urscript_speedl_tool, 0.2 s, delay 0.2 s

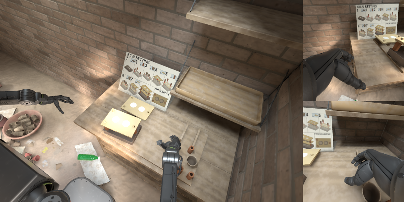R 126 770 361, -34 81 49, 81 -1 58, 44, tips 13 11 104, 17 68 105, 3 68 105, -10 68 102, -23 70 92. L -481 776 572, 56 79 -24, -32 -7 -95, 75, tips 13 5 105, 18 -83 105, 3 -83 105, -11 -84 103, -23 -81 90. Base. Camera 897, 4 77 64, 100 -5 0

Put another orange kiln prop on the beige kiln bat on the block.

speedl(in_tool([-0.142, 0.171, -0.063, -0.21, 0.19, 0.29]), a=5) # right
rq_move(117) # right
set_thumb([0.000, 0.000, 0.000]) # right
set_index([0.000, 0.000, 0.000]) # right
set_middle([0.000, 0.000, 0.000]) # right
set_ring([0.000, 0.000, 0.000]) # right
set_little([0.000, 0.000, 0.000]) # right
speedl(in_tool([0.000, 0.000, 0.000, 0.00, 0.00, 0.00]), a=5) # left
rq_move(18) # left
set_thumb([0.000, 0.000, 0.000]) # left
set_index([0.000, 0.000, 0.000]) # left
set_middle([0.000, 0.000, 0.000]) # left
set_ring([0.000, 0.000, 0.000]) # left
set_little([0.000, 0.000, 0.000]) # left
set_base([0.000, 0.000, 0.00])
